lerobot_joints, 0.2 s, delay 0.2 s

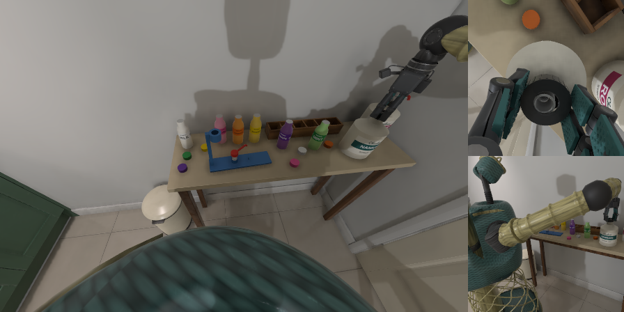R joints 119 35 66 82 -66 -88 -29, 845 -202 205, -1 0 -100, 94 -34 -1, 50. Torso joints 471. Base. Camera 119 38 537, 58 32 -75, 49 -87 0
{"j1.pos": 118.9, "j2.pos": 35.3, "j3.pos": 66.5, "j4.pos": 82.1, "j5.pos": -65.6, "j6.pos": -88.2, "j7.pos": -28.9, "grip.pos": 44, "t1.pos": 470.6, "forward.pos": 0.0, "left.pos": 0.0, "turn_left.pos": 0.0}

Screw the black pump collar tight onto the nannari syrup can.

{"j1.pos": 118.6, "j2.pos": 35.5, "j3.pos": 66.1, "j4.pos": 82.4, "j5.pos": -65.7, "j6.pos": -87.6, "j7.pos": -28.9, "grip.pos": 35, "t1.pos": 470.0, "forward.pos": -0.1, "left.pos": 0.0, "turn_left.pos": 0.0}
